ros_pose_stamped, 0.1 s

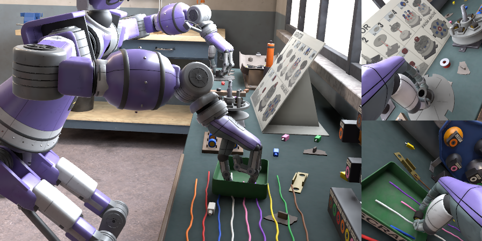R 512 -454 26, -2 -17 -99, 99 -13 0, 12, tips 15 28 124, 15 66 126, 7 44 70, -10 40 64. L 474 308 113, 0 0 -100, -87 50 0, 16, tips 15 -30 124, 24 -61 125, 7 -61 125, -10 -43 55. Base. Camera 448 -1292 400, -7 96 -29, 100 7 2
right_pose: {position: {x: 0.5119, y: -0.4535, z: 0.0257}, orientation: {x: 0.748, y: 0.658, z: -0.063, w: 0.058}}
right_gripper: {position: 0.0116}
right_thumb: {thumb_x: 0.0149, thumb_y: 0.0282, thumb_z: 0.1244}
right_index: {index_x: 0.0150, index_y: 0.0659, index_z: 0.1259}
right_middle: {middle_x: 0.0066, middle_y: 0.0438, middle_z: 0.0702}
right_ring: {ring_x: -0.0101, ring_y: 0.0400, ring_z: 0.0639}
left_pose: {position: {x: 0.4737, y: 0.3076, z: 0.1127}, orientation: {x: 0.500, y: -0.866, z: -0.001, w: 0.001}}
left_gripper: {position: 0.0159}
left_thumb: {thumb_x: 0.0154, thumb_y: -0.0299, thumb_z: 0.1243}
left_index: {index_x: 0.0240, index_y: -0.0606, index_z: 0.1251}
left_middle: {middle_x: 0.0066, middle_y: -0.0610, middle_z: 0.1253}
left_ring: {ring_x: -0.0100, ring_y: -0.0432, ring_z: 0.0554}
base: {forward: 0.0000, left: 0.0000, turn_left: 0.000}

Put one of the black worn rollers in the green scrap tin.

right_pose: {position: {x: 0.5120, y: -0.4524, z: 0.0483}, orientation: {x: 0.748, y: 0.658, z: -0.062, w: 0.058}}
right_gripper: {position: 0.0118}
right_thumb: {thumb_x: 0.0150, thumb_y: 0.0279, thumb_z: 0.1244}
right_index: {index_x: 0.0149, index_y: 0.0650, index_z: 0.1258}
right_middle: {middle_x: 0.0066, middle_y: 0.0438, middle_z: 0.0722}
right_ring: {ring_x: -0.0101, ring_y: 0.0402, ring_z: 0.0653}
left_pose: {position: {x: 0.4734, y: 0.3074, z: 0.1140}, orientation: {x: 0.500, y: -0.866, z: -0.001, w: 0.000}}
left_gripper: {position: 0.0012}
left_thumb: {thumb_x: 0.0170, thumb_y: -0.0490, thumb_z: 0.1182}
left_index: {index_x: 0.0221, index_y: -0.0516, index_z: 0.1221}
left_middle: {middle_x: 0.0062, middle_y: -0.0502, middle_z: 0.1204}
left_ring: {ring_x: -0.0100, ring_y: -0.0432, ring_z: 0.0553}
base: {forward: 0.0001, left: -0.0002, turn_left: 0.000}
